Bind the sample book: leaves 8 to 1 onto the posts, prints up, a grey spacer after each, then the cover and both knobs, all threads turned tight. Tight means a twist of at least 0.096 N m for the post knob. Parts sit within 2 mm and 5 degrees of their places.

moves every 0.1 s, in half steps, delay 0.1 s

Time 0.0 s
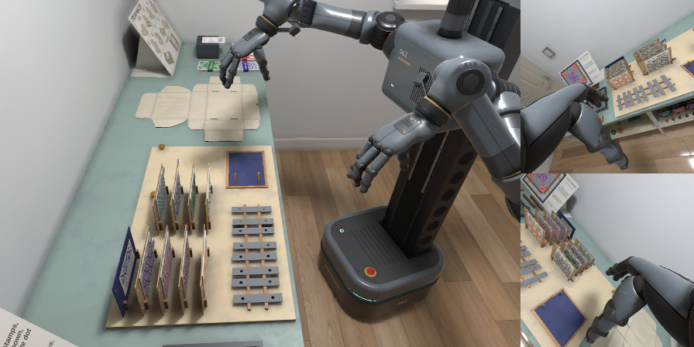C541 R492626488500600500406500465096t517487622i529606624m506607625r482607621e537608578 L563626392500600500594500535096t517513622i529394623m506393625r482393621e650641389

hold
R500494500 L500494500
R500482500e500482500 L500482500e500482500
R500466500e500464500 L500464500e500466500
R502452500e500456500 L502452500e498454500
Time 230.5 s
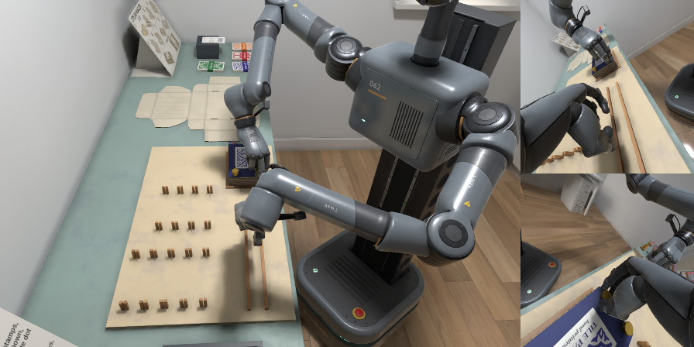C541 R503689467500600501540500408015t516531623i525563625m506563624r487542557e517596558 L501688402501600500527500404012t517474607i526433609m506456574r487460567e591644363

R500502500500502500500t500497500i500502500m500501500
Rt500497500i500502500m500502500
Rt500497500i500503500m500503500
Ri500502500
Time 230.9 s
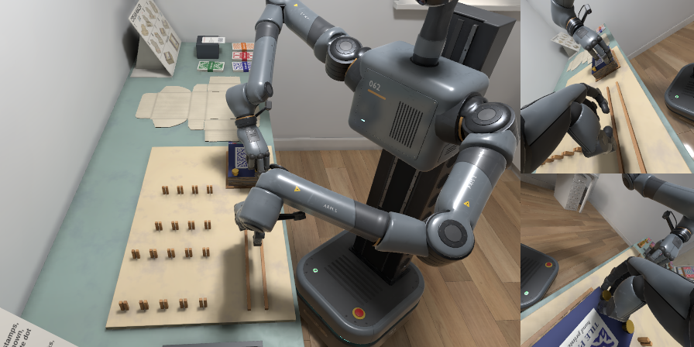C541 R503689467500600501540500408020t516528623i525566625m506565624r487541558e517596559 L501688402501600500527500404012t517474607i526433609m506456574r487460567e591644362

R502498500500492500500t500498500i500502500r500499503
R500498500500478500500t501499500m500501500r500499505
R498498500500444500500r500499506
R500498500500410500500r500500505e442514446
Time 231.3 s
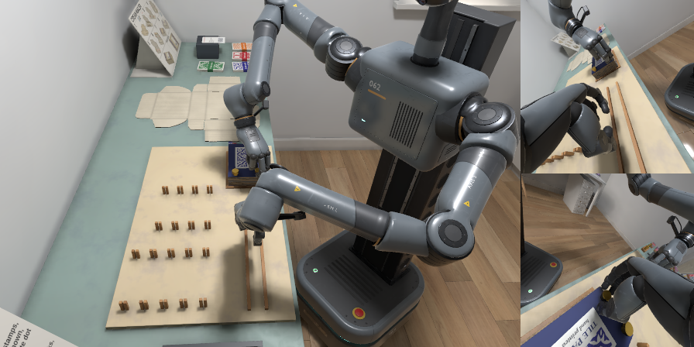C541 R503689467500600501565500424024t517527623i525567625m506567624r487540563e514597556 L501688402501600500527500404012t517474607i526433609m506456574r487460567e591644362

R498500498500394500500r500500504
R499500496500390500500t500499501m500501501
R500500498502390498500
R500498498502390500500e452514421
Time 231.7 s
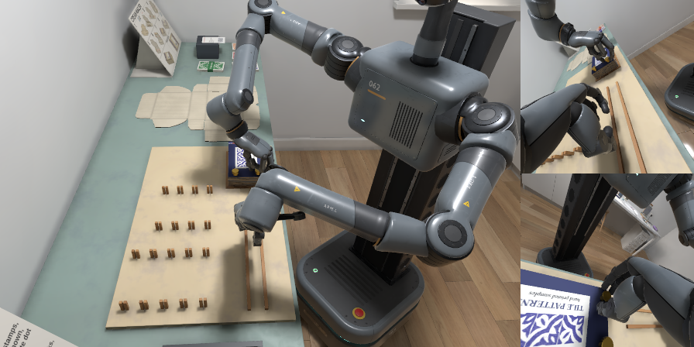C541 R503689466500600500599500486025t517526624i525567625m506568625r487540566e501602541 L501689402501600500527500404012t517474607i526433609m506456574r487460567e591644362

R500500498500390500500
R498500498502392500500
R500500498502392502500
R500500498500390502500e483502444
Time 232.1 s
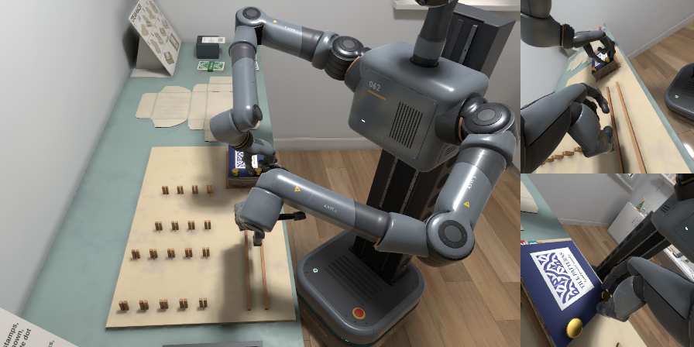C541 R503689466500600501578499563025t517526624i525567625m506568625r487540566e494605526 L501689402501600500527500404012t517474607i526433609m506456574r487460567e591644362

R500500498500390502500
R502500498502390502500
R502500500502392502500
R502500500500398502500t500504500i500498500m500497500e500498490
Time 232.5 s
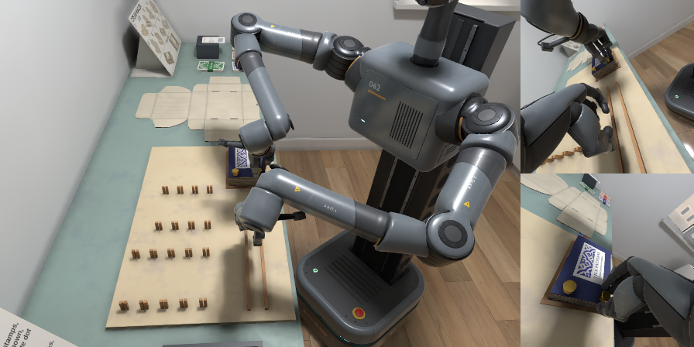C541 R503689466500600501507499600025t517526624i525567625m506568625r487540566e492605519 L501688402501600500527500404012t517474607i526433609m506456574r487460567e591644362

R502500498500428500500t500507500i500495500m500494500
R502500498500464500500
R500500500500494502500i500495500m500496500
R500500502500518502500t500504499i500499500m500499499
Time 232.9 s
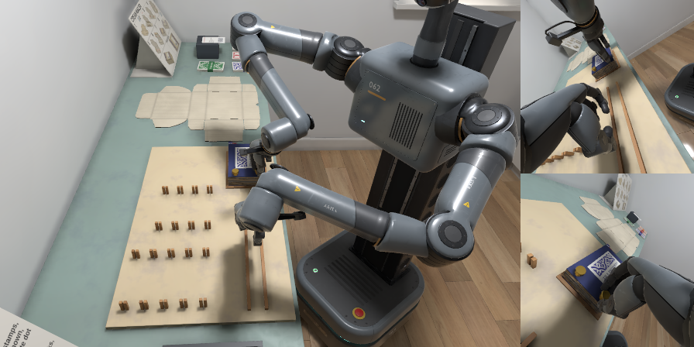C541 R503689465500600501474499597015t517531624i525563625m506562625r487540566e492605518 L501688402501600500527500404012t517474607i526433609m506456574r487460567e591644362

R500500502500556500500t501508497i500498499m500498498r500500497
R500502502500590500500i500499499
R498500502500606500500t502509498i500497499m500497499r500500497e502498511
R498500502500608500500t502511498i500495499m500496500r500500497
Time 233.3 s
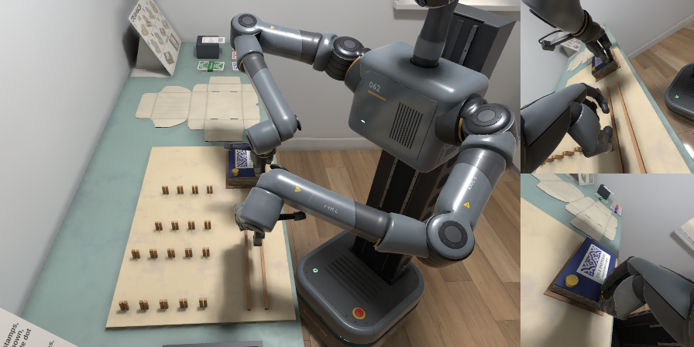C541 R503689465499600501531499595013t516532623i525563624m506561623r487540563e492605519 L501688402501600500527500404012t517474607i526433609m506456574r487460567e591644362

R499500504500610500500t503514496i499493498m500495498r500500497
R499500504500610498500t503513496m500495498r500500497e515492547
R499500504500610498500t502511497i500496499m500497499r500500497
R499500504500610500500t502509497
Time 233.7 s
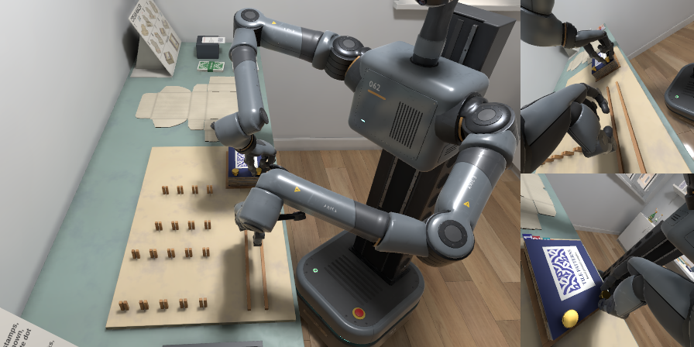C541 R503689466500600501591500541012t516532624i525562624m506560624r487540560e495604529 L501689402501600500527500404012t517474607i526433609m506456574r487460567e591644362

R501500504498610500500t502508498i500497499m500498499r500501498
R501500504498610500500m500498499
R501500504500610500500t503508498r500502499
R501502504500608500500
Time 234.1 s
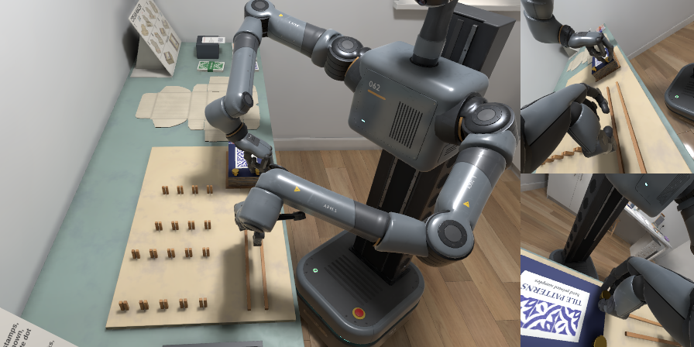C541 R503689466500600501588501452013t516532624i525563624m506561624r487542557e504601545 L501689402501600500527500404012t517474607i526433609m506456574r487460567e591644362

R503502505498608500500
R503502505498604500500t502506499
R504502503498572500500t501502500i500499500m500499500
R504500503498534500500t500499500i500501500m500501500
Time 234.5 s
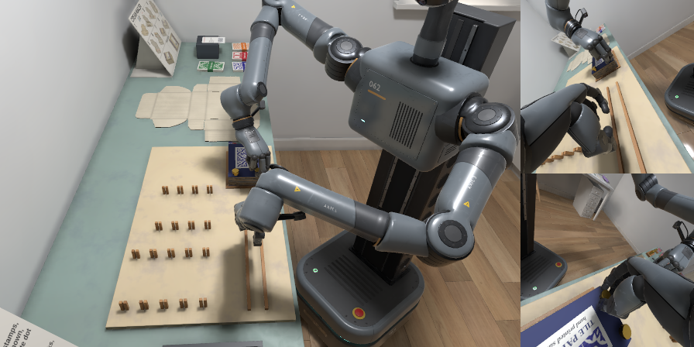C541 R503689466500600501545501411013t516532624i525563624m506561624r487542557e516597558 L501688402501600500527500404012t517474607i526433609m506456574r487460567e591644362

R502500502500506500500t500499500m500501500
R500500500500484500500t500498500i500502500m500502500
R500500500500446500500t500497500i500503500m500502500
R500500500500410500500t500496500i500504500m500504500e440514446
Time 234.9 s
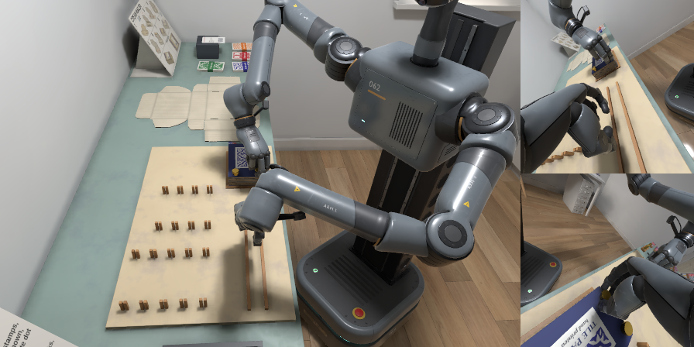C541 R503689467500600500565500424020t516529624i525566625m506564624r487542557e514597556 L501688402501600500527500404012t517474607i526433609m506456574r487460567e591644362

R498498498500394500500i500502500
R498498498500390500500i500499500
R500500498502390498500t501498500i500499500m500501500r500498504e444522424
R500500498502392500500t501499500r500499505
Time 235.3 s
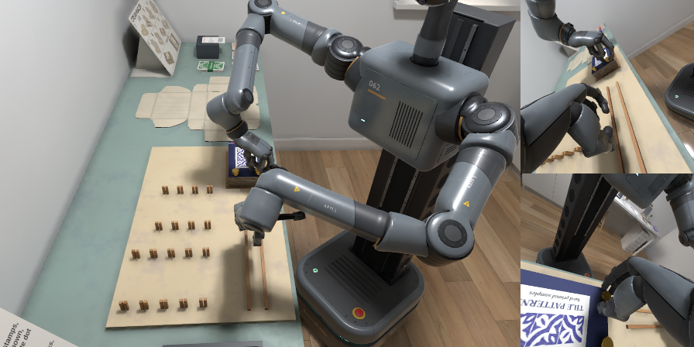C541 R503689466501600500600499496024t516526624i525567625m506567624r487541560e501602541 L501689402501600500527500404012t517474607i526433609m506456574r487460567e591644362

R498500498502392500500r500499505e460512422
R498500498502392502500m500501500r500499505
R499500496500392502500i500501500r500499504
R500500498500390502500r500500503e483508444
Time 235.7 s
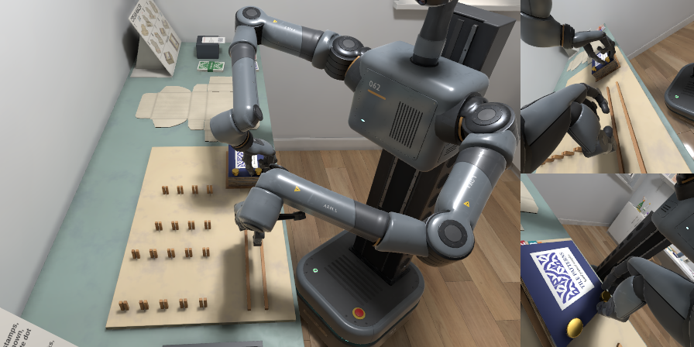C541 R503689466501600500571499571025t517526624i525567625m506568624r487540566e494605526 L501689402501600500527500404012t517474607i526433609m506456574r487460567e591644362

R500500498502390502500
R500500498502392502500
R502500498500392502500e496500477
R502502500500398502500t500504500i500498500m500498500
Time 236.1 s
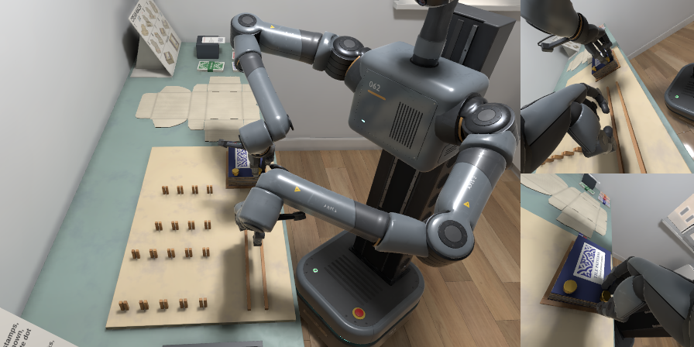C541 R503689465500600501497499600025t517526624i525568625m506568624r487540566e492605518 L501688402501600500527500404012t517474607i526433609m506456574r487460567e591644362

R502500500500428502500t500506500i500495500m500496500
R502500498500466502500m500496500
R500500500500494502500t500504500i500495500m500496500
R500500500500518500500t500502499i500499500m500501500
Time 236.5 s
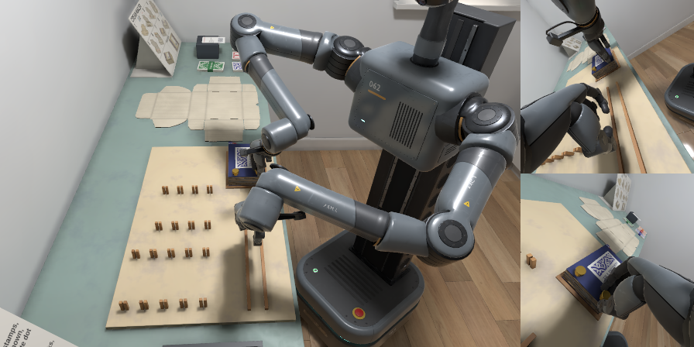C541 R503689465499600501474499597016t517531624i525563625m506563624r487540566e492605518 L501688402501600500527500404012t517474607i526433609m506456574r487460567e591644362

R498500500500556500500t501507498i500498499m500499499r500500499
R498500502500590500500t501511496i500496498m500497498r500500497e502496502
R498500502500606500500t502512496i500495498m500496498
R500500502500610500500t502513496i500495498m500496499r500500497
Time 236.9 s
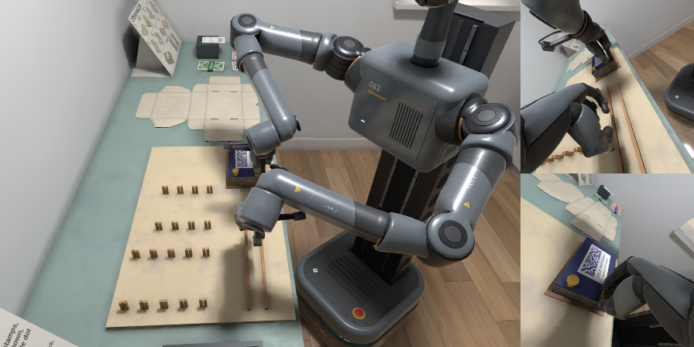C541 R503689465500600501532499595013t516533623i525563624m506562623r487540564e492605519 L501689402501600500527500404012t517474607i526433609m506456574r487460567e591644362

R501498504500608500500r500500497
R501498504500608500500i499494499r500500497e514490549
R502500502500610500500t503512497r500500497
R502500502498608500500m500496499r500500497
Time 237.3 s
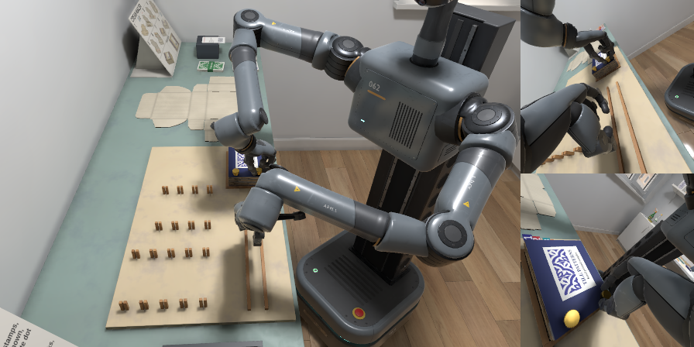C541 R503689466500600502595500531012t516533623i525563624m506562623r487541560e495604529 L501688402501600500527500404012t517474607i526433609m506456574r487460567e591644362

R502500502498608500500
R502500502498608500500i499493498r500501498e543478572
R502500502500608500500
R502500502500608500500t502510497i500494498r500501499
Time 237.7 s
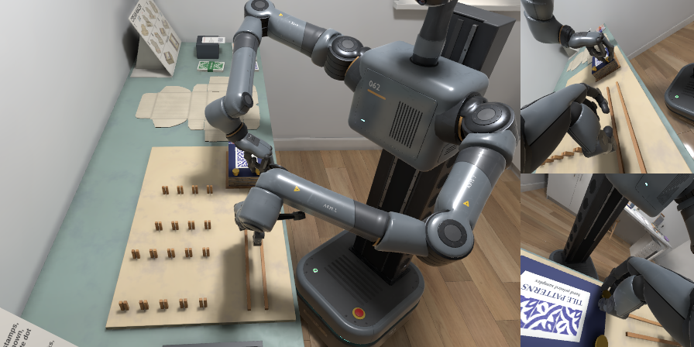C541 R503689466500600501592500461012t517533623i525563624m506562624r487541558e504600545 L501689402501600500527500404012t517474607i526433609m506456574r487460567e591644363

R502502502498608500500m500497499r500501499
R502502502498602502500t501507498i500496499m500498499
R500502500500570502500t500502500i500499500m500499500
R500502500498534500500t500499500i500501500m500501500r500499501
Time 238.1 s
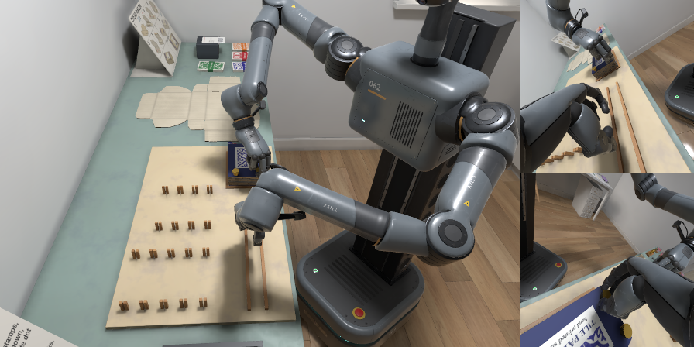C541 R503689467500600501544501410013t516533623i525563625m506562624r486542557e516596558 L501688402501600500527500404012t517474607i526433609m506456574r487460567e591644363

R500502500498512500500t500499500
Rt501498500i500502500m500502500
R500500500t501498500i500502500m500503500
Rt500497500i500504500m500504500
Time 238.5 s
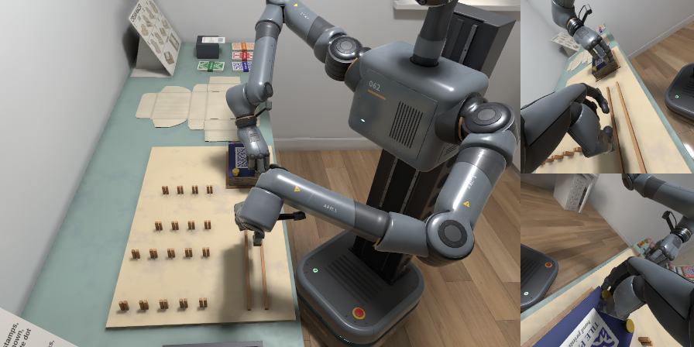C541 R503690467501600500539500408018t517530624i525565625m506564624r487541558e518596559 L501688402501600500527500404012t517474607i526433609m506456574r487460567e591644362

Rt500497500i500503500m500502500
R500500500500498500500t500497500i500501500r500499504
R500498500500490500500m500501501r500499505
R500496500500472500500r500499506
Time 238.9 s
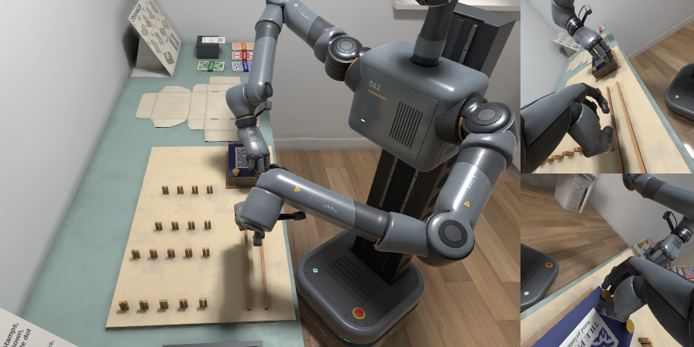C541 R503689467500600500545500411024t517527624i525568625m506567624r487540562e517596558 L501688402501600500527500404012t517474607i526433609m506456574r487460567e591644362

R498496498502436500500t500499500r500500505
R498498498500406500500
R498500498500394500500r500500502e434518430
R498500498500390500500r500500501
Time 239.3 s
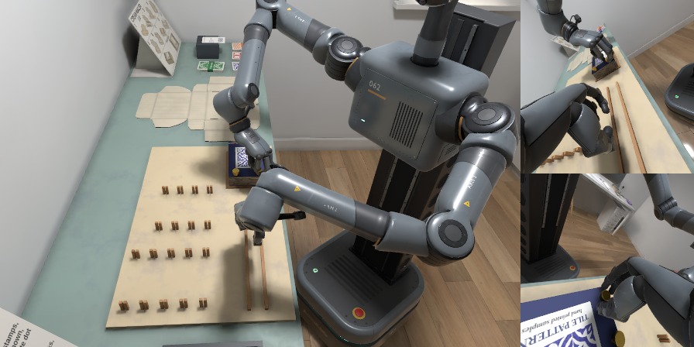C541 R503689467500600500592500460025t517526623i525567625m506568625r487540566e506599548 L501688402501600500527500404012t517474607i526433609m506456574r487460567e591644362

R500498498500390500500
R500500498502392500500e453520419
R500500498502392500500
R498500498502392500500
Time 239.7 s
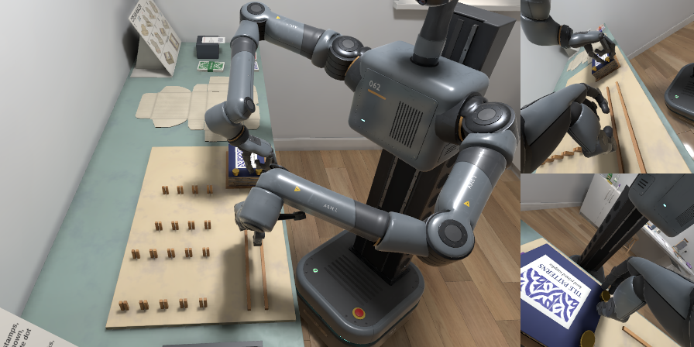C541 R503689466501600500592499540025t517526623i525567625m506568625r487540566e496603532 L501689402501600500527500404012t517474607i526433609m506456574r487460567e591644362

R500500498502392502500e477510433
R500500498502390502500
R500500498502390502500e487502453
R502502500500390502500
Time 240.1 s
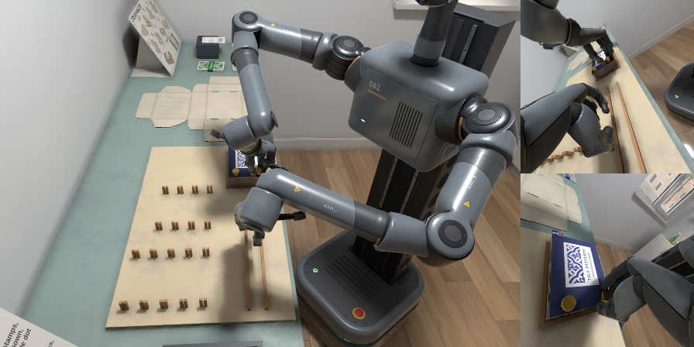C541 R503689466500600501542499591025t517526623i525567625m506568625r487540566e492605520 L501688402501600500527500404012t517474607i526433609m506456574r487460567e591644362

R502502500500392502500
R502502500502402500500t500504500i500496500m500496500
R502500498500436500500t500505500i500495500m500494500e501496496
R502500498500472502500i500495500m500494500
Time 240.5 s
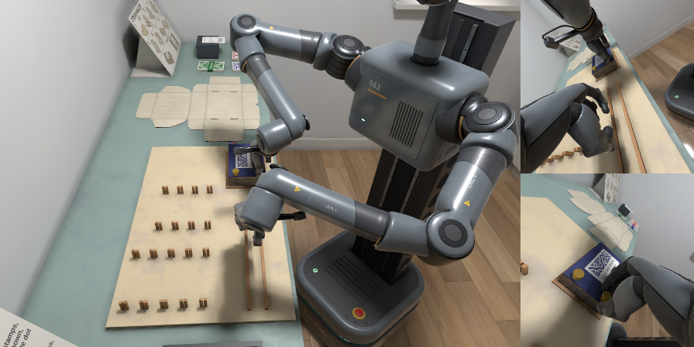C541 R503689465500600501474499597017t517530624i525564625m506563625r487540566e491605518 L501689402501600500527500404012t517474607i526433609m506456574r487460567e591644363

R500500500500498502500t501500500i500499500m500499500
R500500500500524502500t500504499i500498500m500498499
R498500500500564500500t501508498i500496499m500496498r500500497
R498500500500596500500t501509498
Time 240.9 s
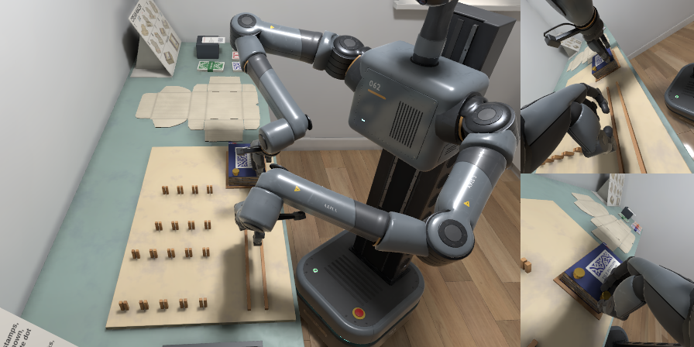C541 R503689465499600501496499600014t517532623i525562625m506563625r487540566e491606518 L501688402501600500527500404012t517474607i526433609m506456574r487460567e591644363

R500500500500606500500t501509498m500495498r500500497
R500500502500608500500t501509497i500496498r500500497e507494530
R500500502500610500500i500495498m500494497r500500497
R500500500500610500500t502510497i499493498m500493497r500500497
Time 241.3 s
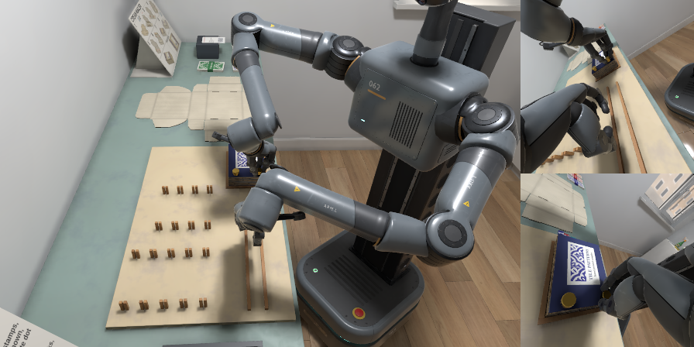C541 R503689466499600502570499571013t517533623i525562624m506562624r487540561e493605524 L501689402501600500527500404012t517474607i526433609m506456574r487460567e591644362

R500500500498608500500t502511497r500500497e522486560
R500500500498606500500t502512497m500493498
R500500502498606500500t501512497r500501498
R500500502498608500500t501511497
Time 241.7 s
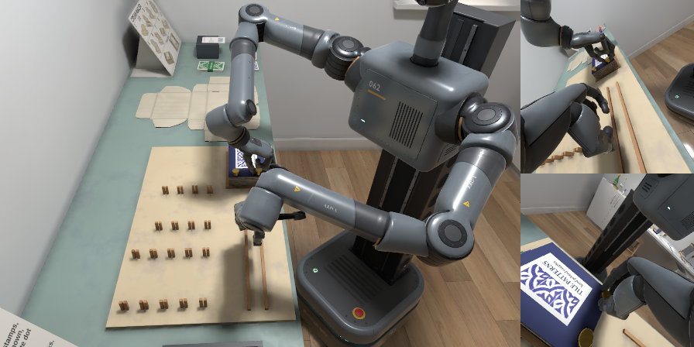C541 R503689466500600501600500497012t517533623i525562624m506561624r487540558e499602538 L501688402501600500527500404012t517474607i526433609m506456574r487460567e591644362

R500500500500608500500t501510497m500494498r500501499
R500500500500608500500t501509497i500494498r500501499
R500502502498608500500t501508498m500495498r500501499
R500502502498596502500t500505499i500496499m500497499
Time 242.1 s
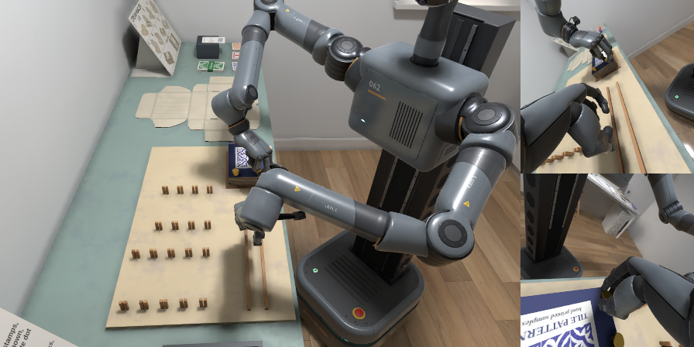C541 R503689466500600501558500419012t517533623i525562624m506562625r487542557e512598554 L501688402501600500527500404012t517474607i526433609m506456574r487460567e591644362

R500500502500562502500t500501500i500499500m500499500
R500500500500526500500t500499500i500501500m500501500r500499501
R500500500500500500500i500501500m500501500
R500500502500474500500t500498500i500502500m500502500
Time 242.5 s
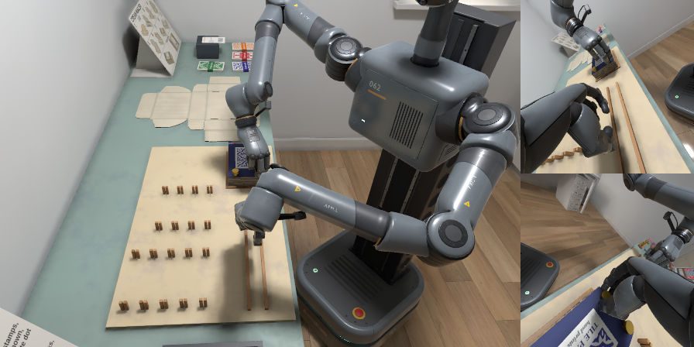C541 R503689467500600501544501410016t517531623i525564625m506564625r487541558e517596558 L501688402501600500527500404012t517474607i526433609m506456574r487460567e591644362

R500498500500436500500t500498500i500503500m500502500
R500498498500404500500t500496500i500504500m500504500e437514441
R498500498500392500500i500502500m500503499
R498500498500392500500i500501500r500499504
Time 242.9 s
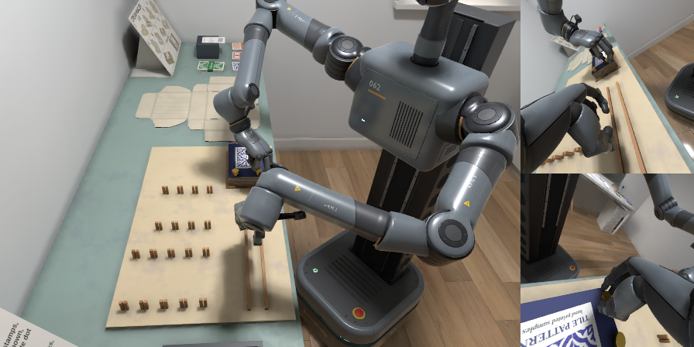C541 R503689466500600500592500460023t517528623i525567625m506567625r487541558e506599548 L501689402501600500527500404012t517474607i526433609m506456574r487460567e591644362

R500500498502392498500t500499500r500499505
R500500498502390500500t500499500r500499506e453518419
R500500498502390500500r500500505
R500500498502390500500
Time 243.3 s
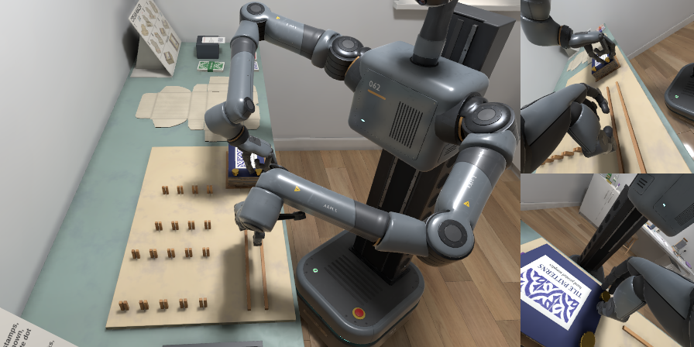C541 R503689466501600500592499540024t517527623i525567625m506568624r487540565e496604532 L501689402501600500527500404012t517474607i526433609m506456574r487460567e591644362

R500500498502390502500e476510435
R500500500502390502500r500500501
R500500500502390502500
R502502498500390500500e493500468
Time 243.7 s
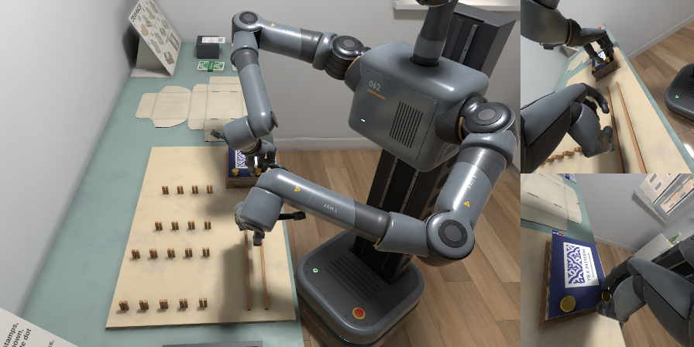C541 R503689466500600501542499591024t517527623i525567625m506568624r487540566e492606521 L501688402501600500527500404012t517474607i526433609m506456574r487460567e591644362

R502502498500390500500
R502500500500402502500t500503500i500496500m500497500
R502500500500438502500t500504500i500495500m500496500
R502500500500472502500t500504500i500495500m500496500
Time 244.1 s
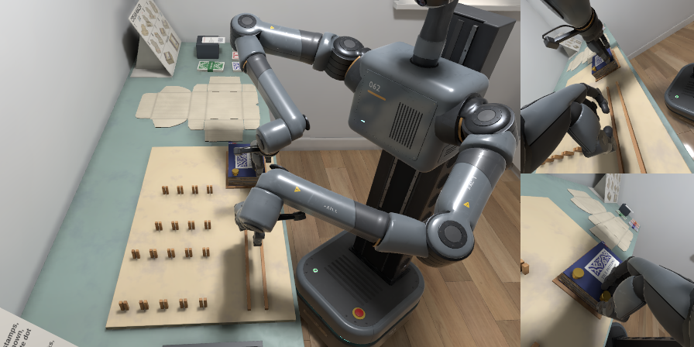C541 R503689465500600501475499597018t517529623i525563625m506565624r487540566e492606519 L501688402501600500527500404012t517474607i526433609m506456574r487460567e591644362

R500500500502498502500t500504500i500496500m500496500
R500500500502524502500t500502500i500498500m500499500
R500500500500564500500t501506498i500497499m500499499r500500498
R500500502498594500500t501505498r500500497e501498504
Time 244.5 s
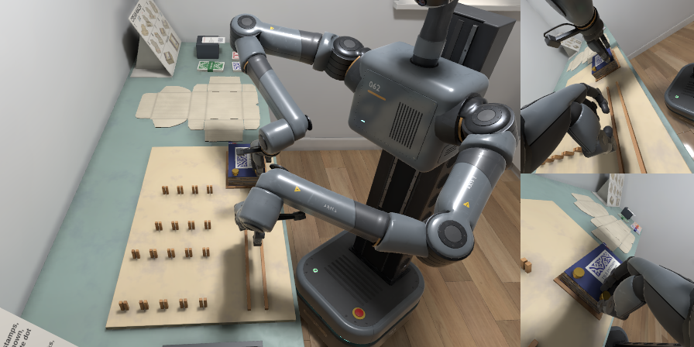C541 R503689465499600501496499600015t517531623i525562625m506563624r487540566e491606518 L501688402501600500527500404012t517474607i526433609m506456574r487460567e591644362

R500500502500606500500t501506499i500495499m500497500r500500497
R500500502500608500500t501508499m500497500r500500497
R500500502500608500500t501509498i500494498m500496499r500500497e511494542
R500500502500608500500t501510497r500500497
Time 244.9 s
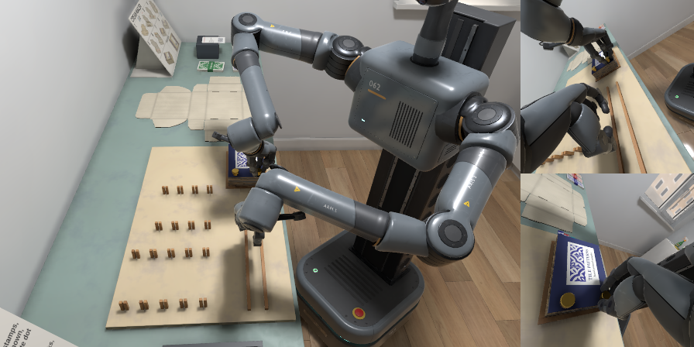C541 R503689466499600501570499571013t516531624i525561625m506561624r487540562e493605524 L501689402501600500527500404012t517474607i526433609m506456574r487460567e591644363

R500500502498608500500t502509497r500500497
R502500502498608500500e529484568
R502500502500608500500r500501498
R502500502500606500500
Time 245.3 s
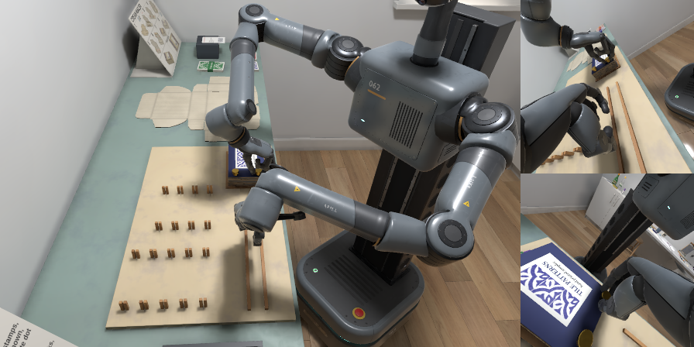C541 R503689466500600502600500496013t516532623i525561624m506561624r487540559e499602538 L501688402501600500527500404012t517474607i526433609m506456574r487460567e591644362

R500500502498606500500t502510498r500501498
R500500502498606500500t502510497i499494498r500501499
R502502502500606500500r500501499
R502502502500596502500t501506498i500495499m500497499
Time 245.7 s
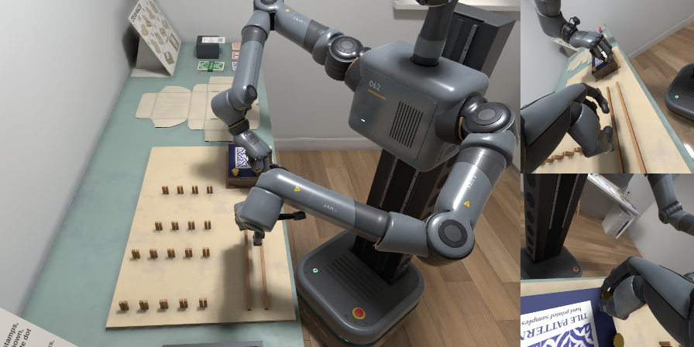C541 R503690466501600502566501424012t517533623i525562625m506561624r487542557e511598554 L501688402501600500527500404012t517474607i526433609m506456574r487460567e591644362

R502500502498562502500t500501500i500499500m500499500
R502500502498528502500t500499500i500501500m500501500r500499501
Rt500498500m500501500
R500502500500502500500t500498500i500502500m500502500
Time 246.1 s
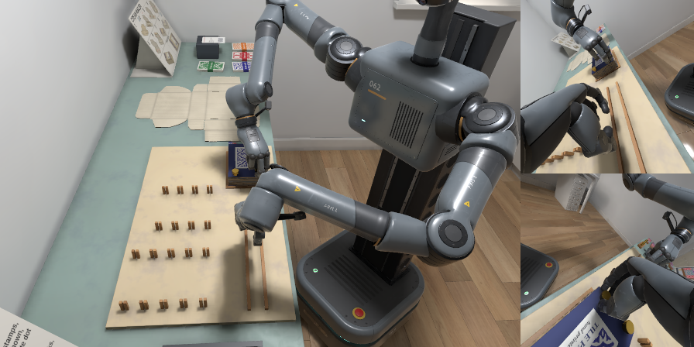C541 R503689466500600500540500408016t516531623i525563625m506563624r487541558e517596559 L501688402501600500527500404012t517474607i526433609m506456574r487460567e591644362

R500502500500500500500t500497500i500502500m500502500
Rt500497500i500503500m500503500
hold
R500498500500496500500i500502500r500500502
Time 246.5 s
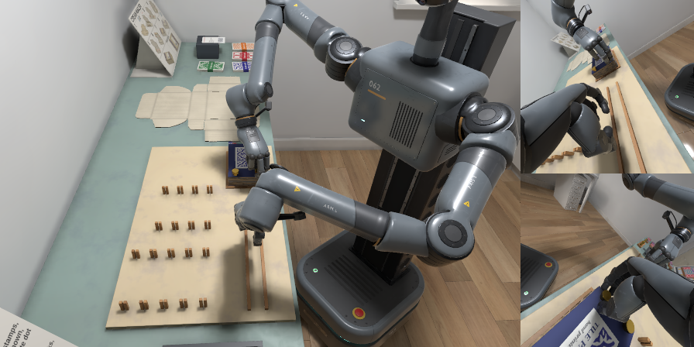C541 R503690467500600500540500408022t516528623i525566625m506566624r487541558e517596559 L501688402501600500527500404012t517474607i526433609m506456574r487460567e591644362

R500496500500488500500t501499500m500501500r500499505
R500496500500462500500m500501500r500499506
R500498500500424500500r500499506
R498500498500400500500t500499501r500500504e435518437
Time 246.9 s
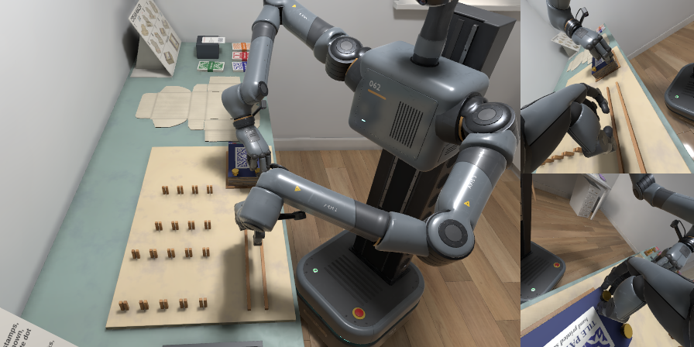C541 R503689467500600500566500425023t517527623i525567625m506567624r487540564e512598554 L501688402501600500527500404012t517474607i526433609m506456574r487460567e591644362

R499500496500392500500
R498498498502390500500
R500498498502390500500
R500500498502390500500e455516420
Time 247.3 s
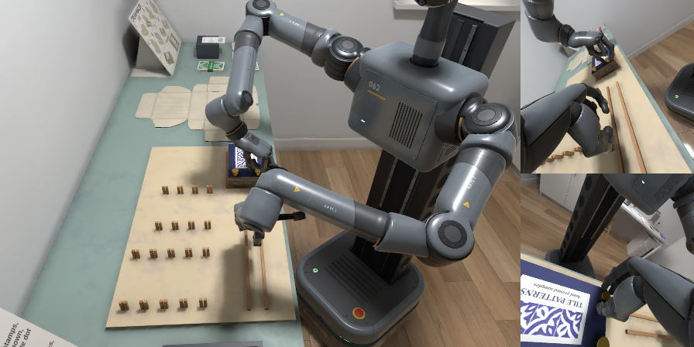C541 R503689466500600500600500507024t517526624i525567625m506567624r487540566e499602539 L501688402501600500527500404012t517474607i526433609m506456574r487460567e591644362

R500500498502392500500
R500500498502392500500
R500500498500390500500e479510442
R500500498500390500500
